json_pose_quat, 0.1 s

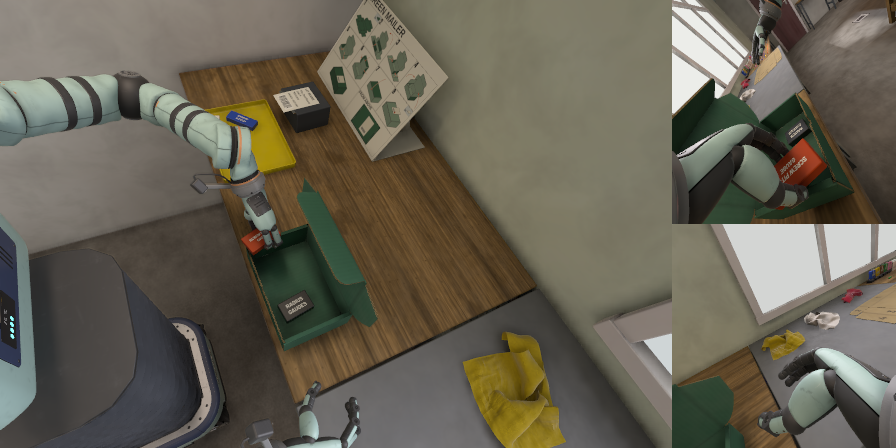R 456 -286 969, 59 65 -47, 67 -72 -16, 47, tips 13 10 104, 18 69 106, 3 69 105. L 456 55 896, 0 0 -100, -31 95 0, 36, tips 13 -13 105, 18 -62 105, 4 -63 105. Base. Camera 365 -293 1557, 32 41 -85, 90 -42 14
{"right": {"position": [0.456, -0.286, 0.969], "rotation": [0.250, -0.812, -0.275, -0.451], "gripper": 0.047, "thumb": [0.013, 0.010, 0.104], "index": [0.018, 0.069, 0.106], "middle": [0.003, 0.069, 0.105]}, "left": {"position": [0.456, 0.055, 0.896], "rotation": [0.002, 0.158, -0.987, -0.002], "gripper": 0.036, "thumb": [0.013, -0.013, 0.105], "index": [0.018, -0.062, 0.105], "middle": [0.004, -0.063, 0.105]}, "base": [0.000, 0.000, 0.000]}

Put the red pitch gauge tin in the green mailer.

{"right": {"rotation": [0.251, -0.811, -0.275, -0.451], "thumb": [0.013, 0.009, 0.104], "index": [0.018, 0.068, 0.106]}, "left": {"position": [0.461, 0.004, 0.887], "rotation": [0.002, 0.099, -0.995, 0.000], "gripper": 0.021, "thumb": [0.014, -0.030, 0.102], "index": [0.017, -0.051, 0.103], "middle": [0.004, -0.056, 0.103]}}
